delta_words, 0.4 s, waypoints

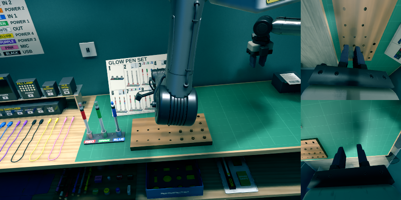R 448 521 1004, 0 100 0, 100 0 9, 32. L 1 617 801, 0 100 0, 18 0 98, 15. Base. Camera 770, -5 56 83, 100 9 0

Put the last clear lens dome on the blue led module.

R right 0 L left 93 up 43 away 16 ccw 25 close 5 B500500500
